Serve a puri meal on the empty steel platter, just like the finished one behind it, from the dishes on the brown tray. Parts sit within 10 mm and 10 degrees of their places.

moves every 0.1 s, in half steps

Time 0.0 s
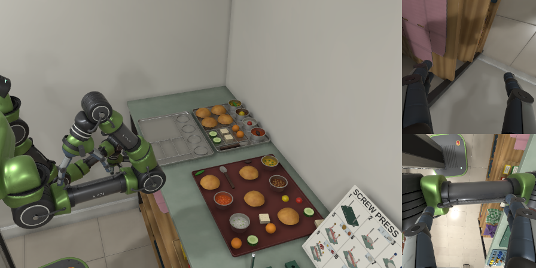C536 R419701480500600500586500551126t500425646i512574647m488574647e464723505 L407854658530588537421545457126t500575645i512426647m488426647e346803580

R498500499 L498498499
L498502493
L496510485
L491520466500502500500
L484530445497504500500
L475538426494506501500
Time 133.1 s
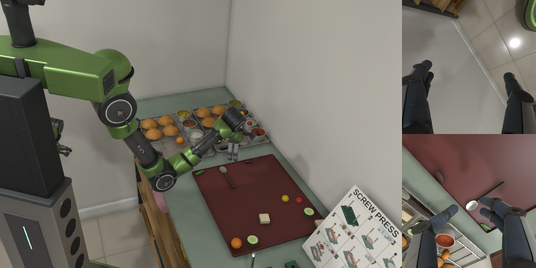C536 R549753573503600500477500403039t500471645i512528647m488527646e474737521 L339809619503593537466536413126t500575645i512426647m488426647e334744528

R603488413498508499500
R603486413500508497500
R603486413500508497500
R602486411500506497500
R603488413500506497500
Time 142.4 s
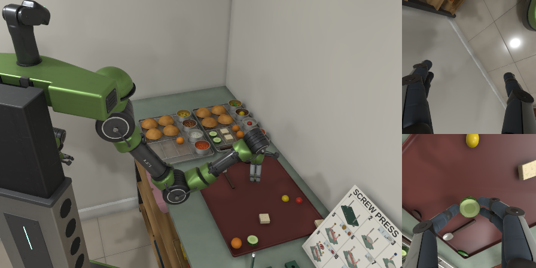C536 R564758548507600498481500402034t500474645i512525647m488526646e485747515 L339823619502593537466536413126t500575645i512426647m488426647e334758528

R381498568502488501500
R381498568499486502500
R379500567499486502500
R381498568500486500500
R381498568502486501500
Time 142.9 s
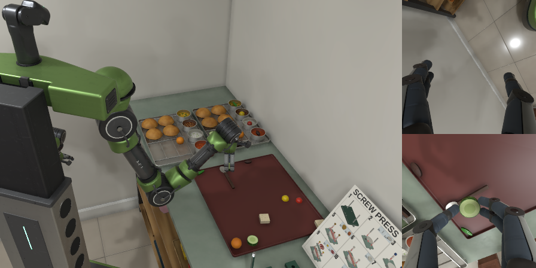C536 R539758563507600499491499400034t500474645i512525647m488526646e469753518 L339823619502593537466536413126t500575645i512426647m488426647e334758528

R381498568502486501500
R381498568502486501500
R381500568502488501500
R381500568502488501500
R382498566502488501500
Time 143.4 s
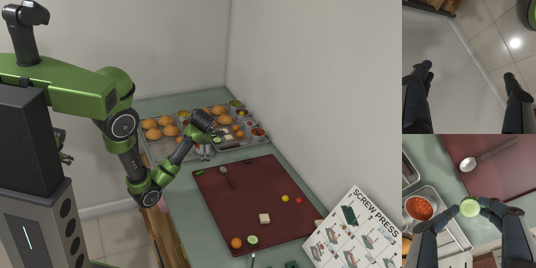C536 R513758579508600500501500400034t500474645i512525647m488526646e457756518 L339823619502593537466536413126t500575645i512426647m488426647e334758528

R382498566502486501500
R382500566500486503500
R381504568500486503500
R384510568500486500500
R382516566500486500500
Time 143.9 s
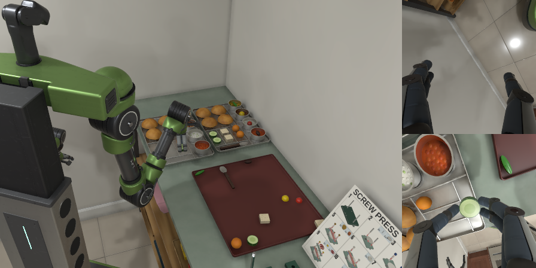C536 R488759594507600500511499401034t500474645i512525647m488526646e450756519 L339823619502593537466536413126t500575645i512426647m488426647e334758528

R382520566502488501500
R383522565502488501500
R393518562502488501500
R407512553502488501500
R429506541
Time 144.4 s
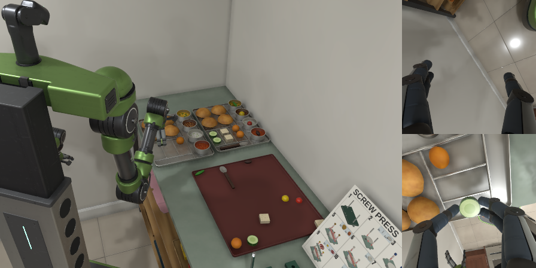C536 R464763608507600501520499402034t500474645i512525647m488526646e446756521 L339823619503593537466536413126t500575645i512426647m488426647e334758528

R450504527502494501500
R471500516
R485500506
hold
hold
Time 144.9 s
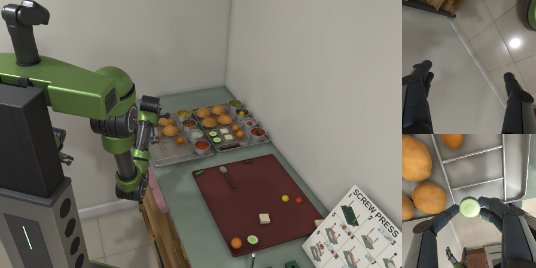C536 R457764612507600501522500403034t500474645i512525647m488526646e445756523 L339823619503593537466536413126t500575645i512426647m488426647e334758528

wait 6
R502500497
hold
hold
hold
R502516501
R501534506
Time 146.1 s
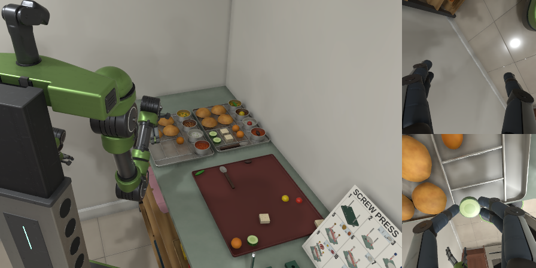C536 R457764612507600502523500403034t500474645i512525647m488526646e445756523 L339823619503593537466536413126t500575645i512426647m488426647e334758528

R502552504
R500556503
R500546500
R500532500
hold
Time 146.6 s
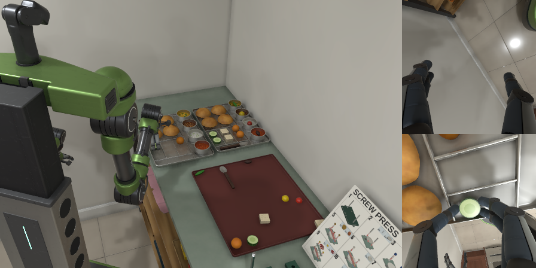C536 R458775613507600501523500403034t500474645i512525647m488526646e444757519 L339823619503593537466536413126t500575645i512426647m488426647e334758528

R500506497
R500500497
hold
hold
Rt500501500i500499500m500499500
R500502500t500499500i500499500m500499500
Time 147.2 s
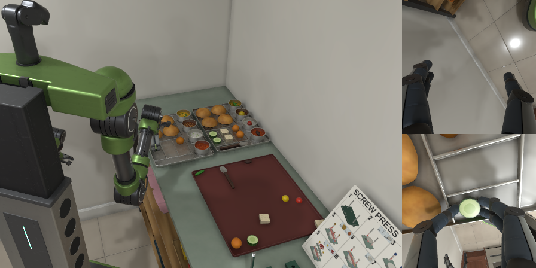C536 R458775613507600501523500403034t500474645i512525647m488526646e444757518 L339823619503593537466536413126t500575645i512426647m488426647e334758528

Rt500498500i500502500m500502500
R500500497t500497500i500503500m500503500
R500496497
R500492497
R500478500
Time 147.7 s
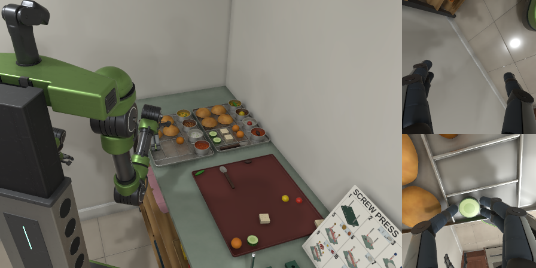C536 R458775613507600501522500403040t500471645i512528647m488528646e444757518 L339823619503593537466536413126t500575645i512426647m488426647e334758528

R501462498i500501500
R509440492500502500500
R523422482501506498500t500499500i500501500
R556424462502516497500
R589434439504526495500
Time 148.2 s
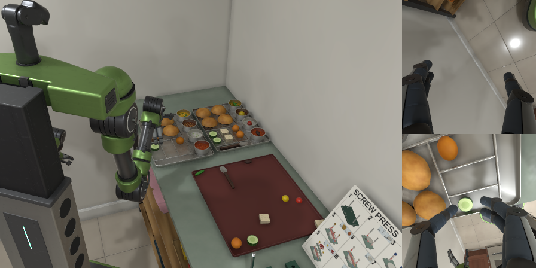C536 R464761609508600502517501401041t500470645i512528647m488528646e446756522 L339823619503593537466536413126t500575645i512426647m488426647e334758528

R612458422505532494500
R623478413503534492500
R629492412502536491500
R629498412502536491500
R629500412503536490500
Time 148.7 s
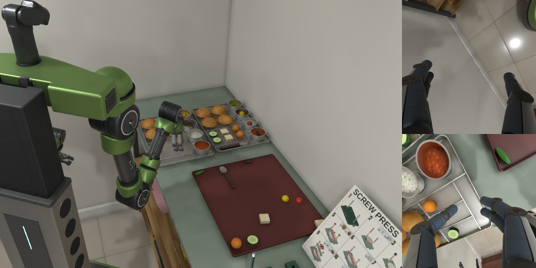C536 R490757591513599502491504400041t500470645i512529647m488528646e448757516 L339823619503593537466536413126t500575645i512426647m488426647e334758528

R629502412501536488500
R630500410501536488500
R630500410500536490500
R629500412498536489500
R631500413498536489500
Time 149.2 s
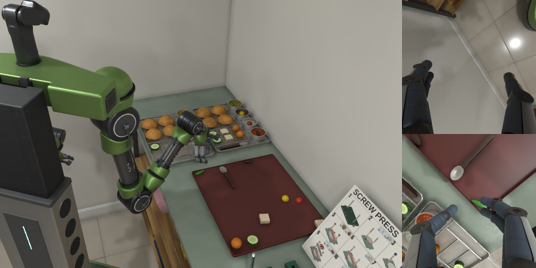C536 R519757573520598499466506406041t500470645i512529647m488528646e450757512 L339823619503593537466536413126t500575645i512426647m488426647e334758528

R631500413498536489500
R632500412498536489500
R631502413498536489500
R631500413497536488500
R631500413497536488500
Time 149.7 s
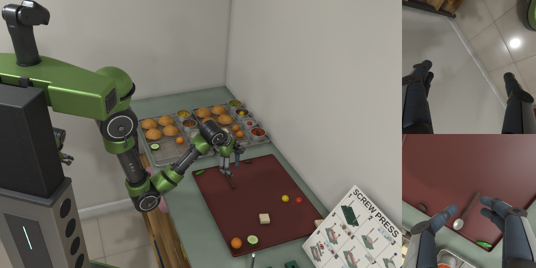C536 R547758554526596492442508419041t500470645i512529647m488528646e458756513 L339823619503593537466536413126t500575645i512426647m488426647e334758528

R631500413496536489500
R631500413496536489500
R631500413496536489500
R631500413496536489500
R631500413494536491500
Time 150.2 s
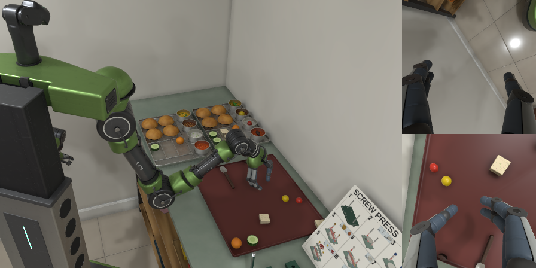C536 R575758535528594482423511437041t500470645i512529647m488528646e473752514 L339823619503593537466536413126t500575645i512426647m488426647e334758528

R631500413494536491500
R632502414493534490500
R631506416493534490500
R631510416492534491500
R628514416493534492500
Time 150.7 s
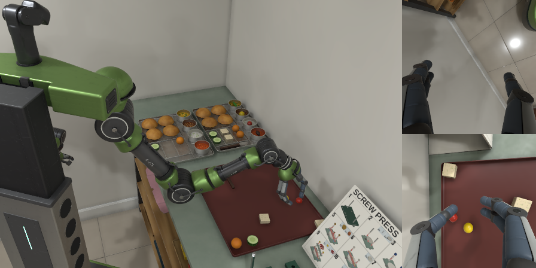C536 R604760516527591470410512458041t500470645i512529647m488528646e491743513 L339823619503593537466536413126t500575645i512426647m488426647e334758528

R624514418493534492500
R609512429493530492500
R589508442493524492500
R563504460496516495500
R539500475498510496500
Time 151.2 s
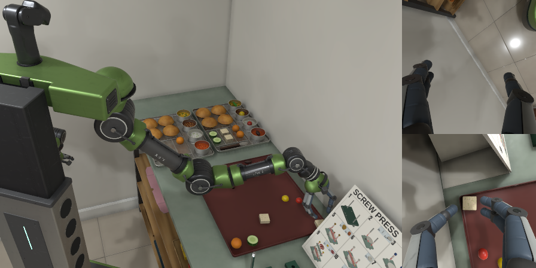C536 R624762503523589461404514476041t500470645i512529647m488528646e508730512 L339823619502593537466536413126t500575645i512426647m488426647e334758528

R520498487
hold
R501498498498500499500
hold
hold
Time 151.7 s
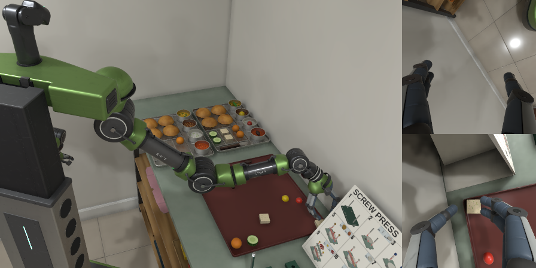C536 R626762502523589460404515477041t500470645i512529647m488528646e511727512 L339823619502593537466536413126t500575645i512426647m488426647e334758528

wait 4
R496496499
hold
hold
hold
R494502498501500506500
R494508498502500511500
R492518497501502518500
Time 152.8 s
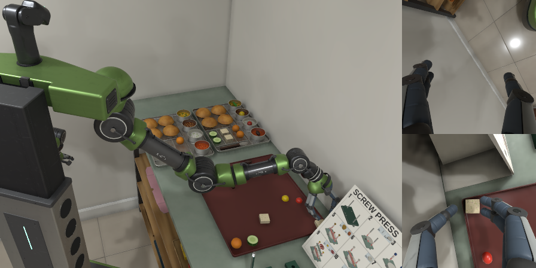C536 R625763502521589460403512477041t500470645i512529647m488528646e511727512 L339823619502593537466536413126t500575645i512426647m488426647e334758528

R492526497500502523500
R494536498500502520500
R494542498500500513500
R496536499501500506500
R496524499
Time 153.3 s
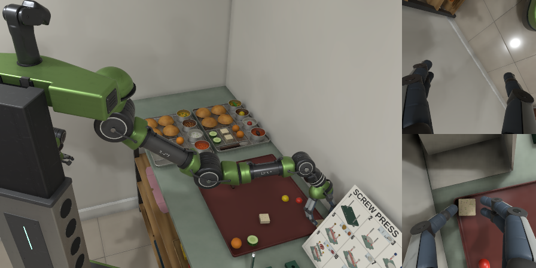C536 R624771502509591460402500478041t500470645i512529647m488528646e516722512 L339823619502593537466536413126t500575645i512426647m488426647e334758528

R494510498
R491506496
R489504494
R489504494
R492506497
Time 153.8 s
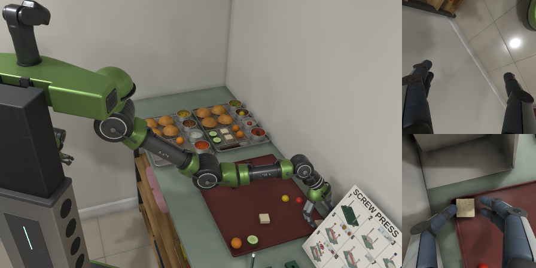C536 R623773501509591460402500478042t500470645i512529647m488528646e514723511 L339823619502593537466536413126t500575645i512426647m488426647e334758528

R492508497
R492510497t500500501
R490510497
hold
Rm500501501
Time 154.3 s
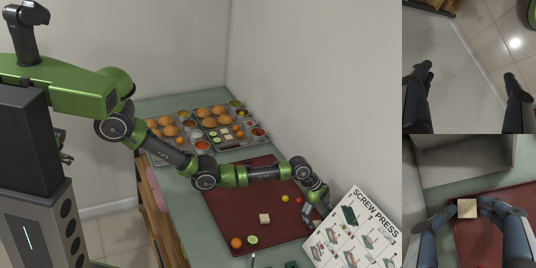C536 R622774501509591460402500478042t500469646i512529647m488528646e513725511 L339823619502593537466536413126t500575645i512426647m488426647e334758528

hold
Rm500503502
Rm500504502
hold
Rt500500499m500505501
hold
Rt500506500i500495500m500496501
Rt500505500m500496500
Rt500505500i500495500m500496500
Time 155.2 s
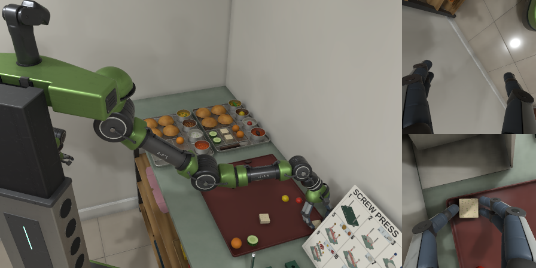C536 R622774501509591460402500478035t500473646i512525647m488526647e513724511 L339823619503593537466536413126t500575645i512426647m488426647e334758528

R498502499500500500500t500505500i500495500m500495500
Rt500501500i500499500
Ri500499500m500499500
Rt500503499i500497499m500499499
hold
R498496499m500498500
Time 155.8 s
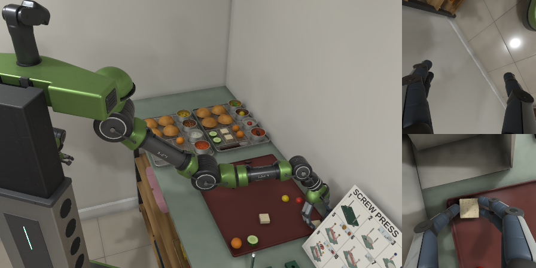C536 R622774501509591460402500478033t500475646i512524647m488525646e514724511 L339823619502593537466536413126t500575645i512426647m488426647e334758528

R498488499
R494470501
R488446506500496500500
R471430518500490500500
R446422535500482500500
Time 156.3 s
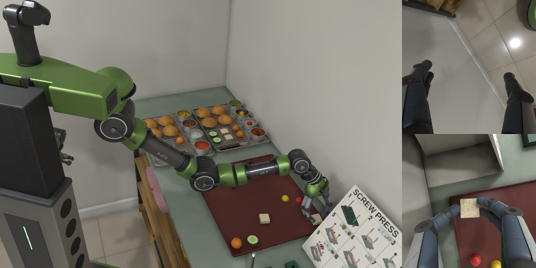C536 R619766503510591461403500474031t500476645i512522646m488525647e512726512 L339823619502593537466536413126t500575645i512426647m488426647e334758528

R421430551500476500500
R405446563500470500500
R394466570500466500500
R390484572502464501500
R389494574502464501500
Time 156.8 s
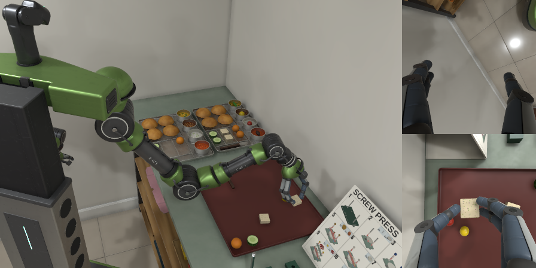C536 R599757517520591464412501453031t500476645i512522646m488525647e497740514 L339823619502593537466536413126t500575645i512426647m488426647e334758528

R389498574499464502500
R389498574499464502500
R389498574499464502500
R389498574502464501500
R391500575502464501500
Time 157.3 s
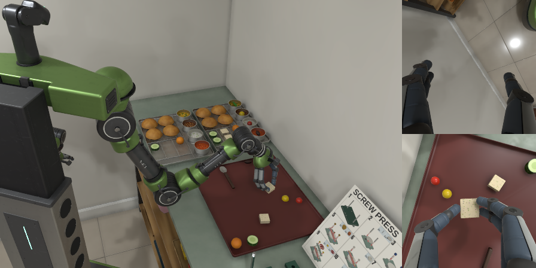C536 R578756532528591470426500433031t500476645i512522646m488525647e478750516 L339823619502593537466536413126t500575645i512426647m488426647e334758528

R391500575502464501500
R389500574499464502500
R389498574500464503500
R389498574502464501500
R391498575502464501500
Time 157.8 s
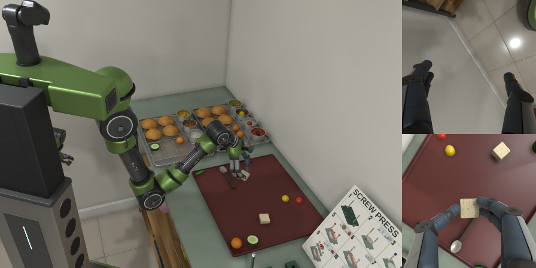C536 R552756550535591479449500414031t500476645i512522646m488525647e462755515 L339823619502593537466536413126t500575645i512426647m488426647e334758528

R392500574500464500500
R392500574500464500500
R392500574502464501500
R392500574500464503500
R392498574500464503500
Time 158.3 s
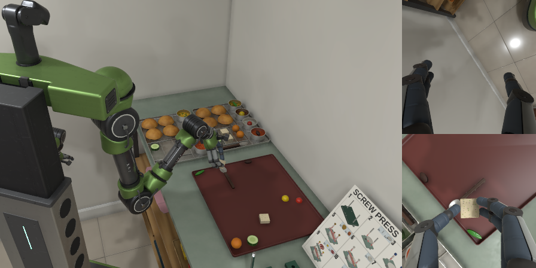C536 R529756567540591489474500403031t500476645i512522646m488525647e450757512 L339823619502593537466536413126t500575645i512426647m488426647e334758528

R392498574502464501500
R392498574502464501500
R393502572502464501500
R393506572500464500500
R393512572500464500500
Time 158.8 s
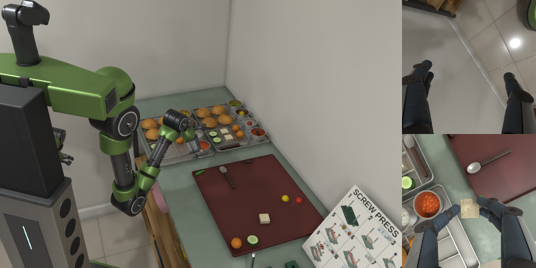C536 R506757583541591500501500400031t500476645i512522646m488525647e444758509 L339823619502593537466536413126t500575645i512426647m488426647e334758528

R393516572502464501500
R394520570500464503500
R396522572500464503500
R404518568502468501500
R415512559502472501500
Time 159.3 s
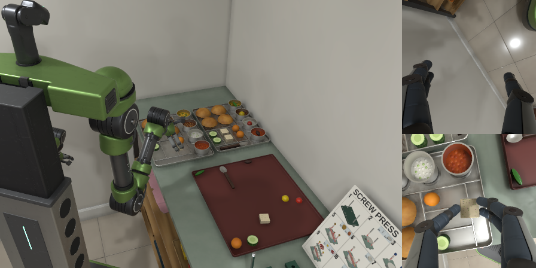C536 R484761599540591510526500404031t500476645i512522646m488525647e443758508 L339823619503593537466536413126t500575645i512426647m488426647e334758528

R435508543502478501500
R454504531502484501500
R472502517502490501500
hold
hold
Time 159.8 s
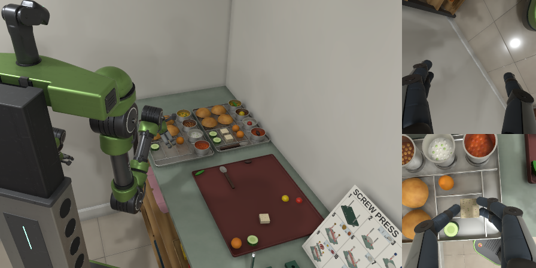C536 R476762605538591515535500406031t500476645i512522646m488525647e443758510 L339823619503593537466536413126t500575645i512426647m488426647e334758528

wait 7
R501498498
hold
hold
hold
R500518500
R500536503
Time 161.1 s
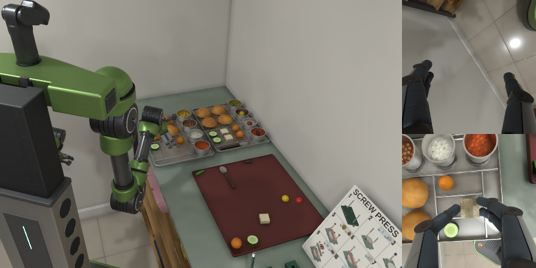C536 R476764605538591515535500406031t500476645i512522646m488525647e443758509 L339823619503593537466536413126t500575645i512426647m488426647e334758528

R500554503
R500558500
R498548499500500500500
R498534499
hold
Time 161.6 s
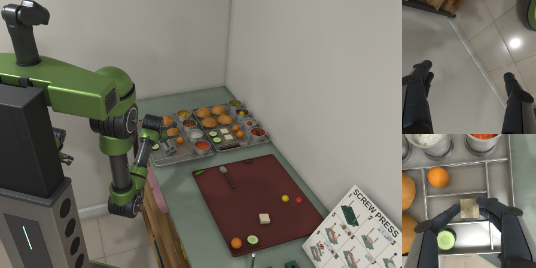C536 R476773605538591514535500406031t500476645i512522646m488525647e442758505 L339823619503593537466536413126t500575645i512426647m488426647e334758528

Ri500499500m500496499
R501504498
hold
hold
Rt500501500m500499500
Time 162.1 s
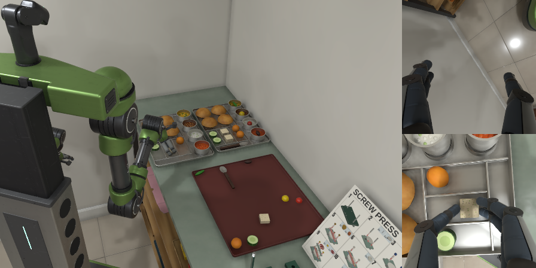C536 R476774606538591515535500406031t500475645i512521646m488525647e442758504 L339823619503593537466536413126t500575645i512426647m488426647e334758528

R501504498t500501500i500500501m500501500
Rt500499500i500502500m500502500
R500502497t500497500i500503500m500503500
R500500497t500497500i500504500m500503500
R500494497i500504501
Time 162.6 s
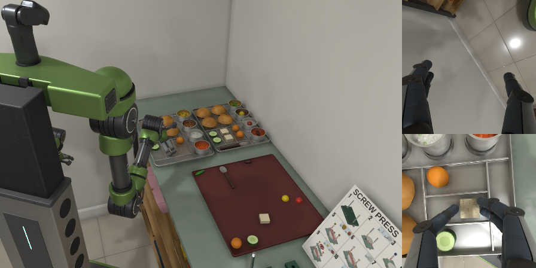C536 R476774606538591515535500406036t500472646i512523645m488528647e442758504 L339823619503593537466536413126t500575645i512426647m488426647e334758528

R500484497i500504501
R501472498i500504501
R501458498t500499500
R500452497
R500462497
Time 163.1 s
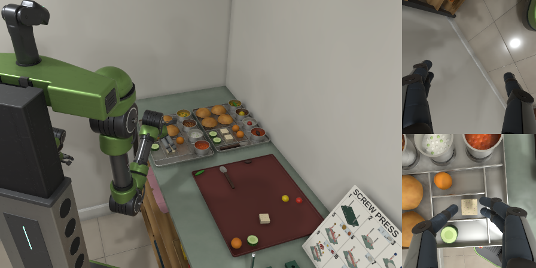C536 R476767605538591515535500406040t500471646i512527646m488529647e442758507 L339823619503593537466536413126t500575645i512426647m488426647e334758528

Rm500499500
hold
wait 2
R498496499 L500496497
R498490499e500492503 L501490498e500492500
R498480499e500480503 L500480500e500480500
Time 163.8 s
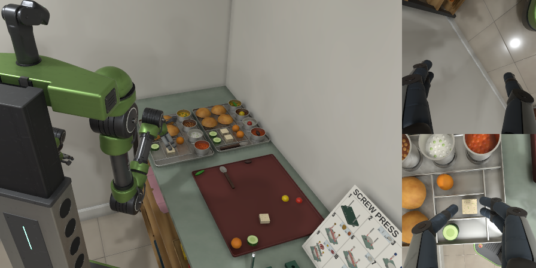C536 R476765606538591515535500406039t500471646i512527646m488528647e443758509 L339823619503593537466536413126t500575645i512426647m488426647e334757528

R501468498e500468503 L500468500e500468503
R501458498e500458503 L498458499e500458500
R500448497e501452506 L500448497e500452500
R500438497e501448508 L500438497e500450500
R500440497e502448507 L501440498e500448500
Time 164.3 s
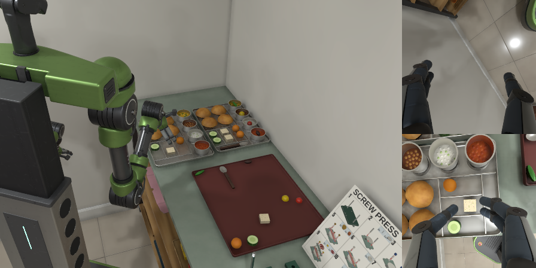C536 R476756606538591515535500406039t500471646i512527646m488528647e443749509 L339813619503593537466536413126t500575645i512426647m488426647e334749528

R500442497e501448506 L500442500e500448500
R498446499e502448504 L498446499e499448502
R498448499e500448503 L498448499e500448500
R500448500e500448503 L500448497e500448500
R501448498e500448503 L501448498e500448500
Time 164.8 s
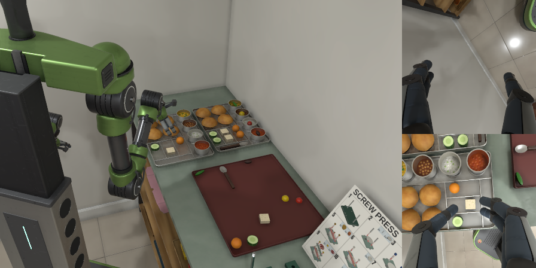C536 R476744606538591514535500406039t500471646i512527646m488528647e443738510 L339801619503593537466536413126t500575645i512426647m488426647e334738527

R500448497e500448503 L501448498e499448502
R500450497e500448500 L500450500e500448503
R500448497e500448500 L498448499e500448503
R500450497e500448500 L498450499e500448500
R500448497e500448503 L500448497e500448500
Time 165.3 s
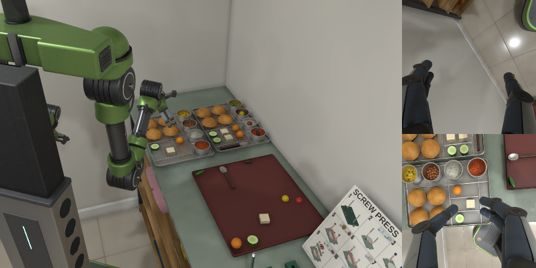C536 R476733606538591515535500406039t500471646i512527646m488528647e443727509 L339790619503593537466536413126t500575645i512426647m488426647e334726528

R500450497e500448503 L500450497e500448500
R500448497e500448503 L501448498e500448500
R500446497e500448503 L500446500e499448502
R500446497e500448503 L500446500e500448503
R498448499e500448503 L498448499e500448500
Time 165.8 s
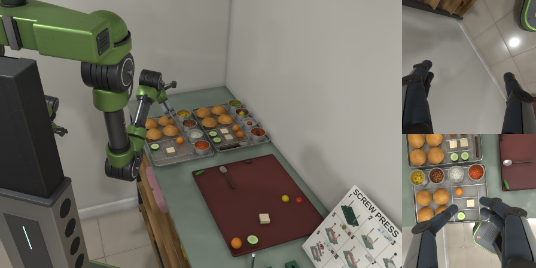C536 R476721605538591514535500406039t500471646i512527646m488528647e443715509 L339779619503593537466536413126t500575645i512426647m488426647e334715528

R500448500e500448503 L500448497e500448500
R501448498e500448503 L500448497e500448500
R500448497e500448503 L500448497e500448500
R500448497e502448501 L500448497e500448500
R500450497e500448500 L500450497e499448502
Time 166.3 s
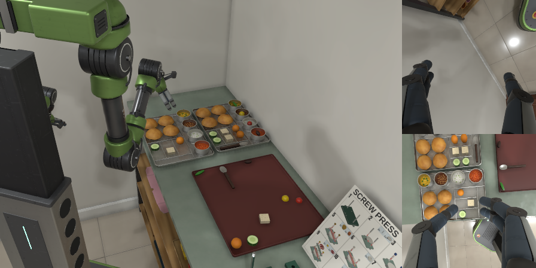C536 R476710606538591514535500406039t500471646i512527646m488528647e443704509 L339768619503593537466536413126t500575645i512426647m488426647e334704527

R500456497e500448497 L500456500e500448503
R500466497e499454494 L500466500e500454503
R500478497e500468497 L500476500e500468503
L500488497
R500494497500500500500
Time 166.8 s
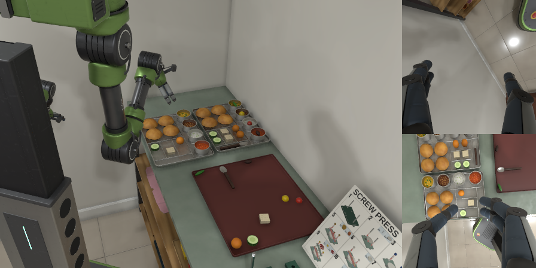C536 R476704606538591514535500406039t500471646i512527646m488528647e443696508 L339762619503593537466536413126t500575645i512426647m488426647e334696528

hold
hold
hold
R508498483500498500500
R515500466
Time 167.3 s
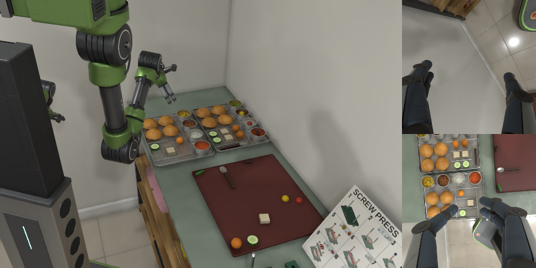C536 R477704604538592514536500407039t500471646i512527646m488528647e443696508 L339762619503593537466536413126t500575645i512426647m488426647e334696528

R529504442498496503500
R538508423497494508500
R549516405494494511500
R555522394492494514500
R559530389490496517500
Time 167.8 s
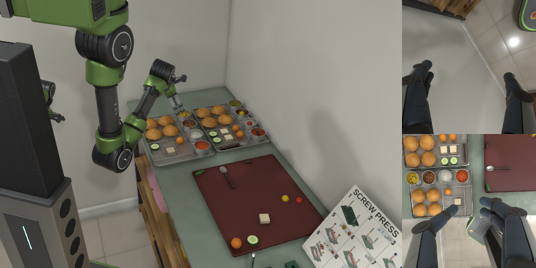C536 R486707586530594513540500408039t500471646i512527646m488528647e438696499 L339761619503593537466536413126t500575645i512426647m488426647e334696528

R558536391489498522500
R556544392488500523500
R558548393488502523500
R557552395486504522500
R555554394487506520500
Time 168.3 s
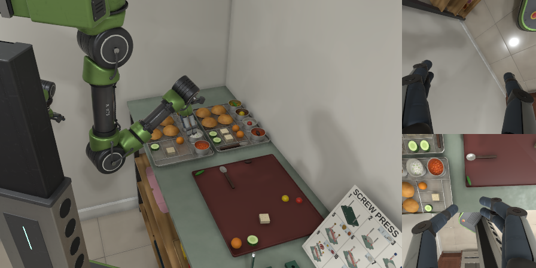C536 R498717563514599504539499408039t500471646i512527646m488528647e433695498 L339761619503593537466536413126t500575645i512426647m488426647e334696528

R554556395490506517500
R554558395492508514500
R554560395493508510500
R553560397495510506500
R551562396496508502500
